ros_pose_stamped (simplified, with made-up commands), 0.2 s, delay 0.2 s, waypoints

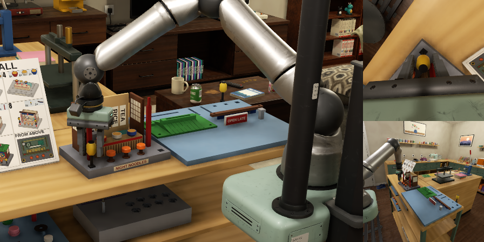R 445 400 71, 0 0 -100, 66 75 0, 38. Base. Camera -898 950 701, 80 -49 -35, -51 -86 4
pose: {position: {x: 0.4448, y: 0.4002, z: 0.0706}, orientation: {x: -0.351, y: -0.936, z: 0.002, w: 0.001}}
gripper: {position: 0.0377}
base: {forward: 0.0000, left: 0.0000, turn_left: 0.000}

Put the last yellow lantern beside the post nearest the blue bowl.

pose: {position: {x: 0.4448, y: 0.4002, z: 0.0906}, orientation: {x: -0.353, y: -0.936, z: -0.002, w: 0.000}}
base: {forward: 0.0000, left: -0.0003, turn_left: 0.000}
